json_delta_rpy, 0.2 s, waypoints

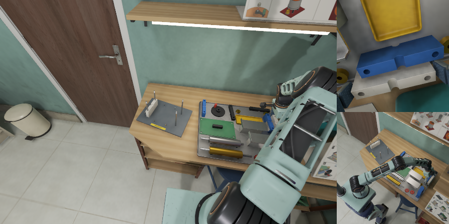R 563 -424 41, -1 -35 -94, 100 -2 0, 134. Base. Camera -4 146 738, 63 9 -77, 14 -99 0

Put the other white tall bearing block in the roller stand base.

{"arm": {"position": {"x": 0.1, "y": -0.2, "z": 0.7}, "rotation": {"roll": 0.1, "pitch": -0.6, "yaw": -0.3}, "grip": 0.82}, "base": {"forward": -0.1, "left": 0.1, "turn_left": 0.0}}
